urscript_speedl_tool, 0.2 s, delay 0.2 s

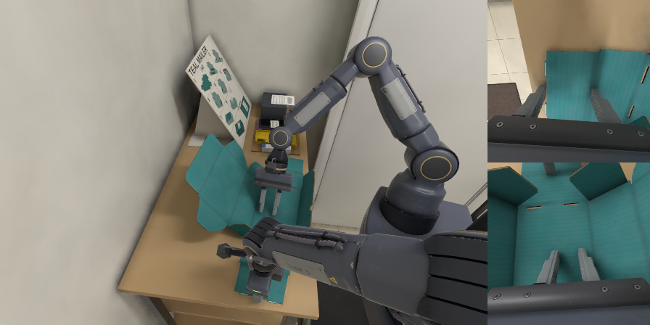R 77 662 472, -15 81 -57, -97 -1 25, 30. L 45 666 256, 1 100 5, 27 -5 96, 70. Base. Camera 680, 0 70 72, 100 0 0

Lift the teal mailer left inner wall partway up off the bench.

speedl(in_tool([0.000, 0.000, 0.000, 0.00, 0.00, 0.00]), a=5) # right
rq_move(185) # right
speedl(in_tool([-0.004, 0.003, -0.030, 0.00, 0.00, 0.00]), a=5) # left
rq_move(93) # left
set_base([0.000, 0.000, 0.00])
